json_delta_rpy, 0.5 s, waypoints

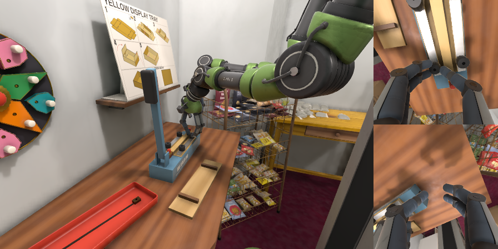R 529 -252 117, 0 0 -100, -48 -88 0, 29, tips 0 -23 145, 12 22 147, -12 22 147. L 488 -98 85, -5 2 -100, 94 -34 -5, 14, tips 0 16 145, 12 -15 146, -12 -15 146. Base. Camera 274 569 382, 31 -88 -35, -94 -34 2

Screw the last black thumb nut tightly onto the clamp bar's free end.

{"right": {"position": {"x": 0.3, "y": 0.0, "z": -0.3}, "thumb": {"thumb_x": 0.0, "thumb_y": -0.3, "thumb_z": 0.3}, "index": {"index_x": 0.0, "index_y": 0.3, "index_z": 0.0}, "middle": {"middle_x": 0.0, "middle_y": 0.1, "middle_z": 0.0}}, "left": {"position": {"x": -1.7, "y": 1.6, "z": 0.3}, "rotation": {"roll": 0.0, "pitch": 0.1, "yaw": 47.7}, "grip": 0.19, "thumb": {"thumb_x": 0.0, "thumb_y": 5.2, "thumb_z": 0.3}, "index": {"index_x": 0.0, "index_y": -4.7, "index_z": 0.0}, "middle": {"middle_x": 0.0, "middle_y": -3.8, "middle_z": 0.1}}, "base": {"forward": 0.0, "left": -0.1, "turn_left": 0.0}}
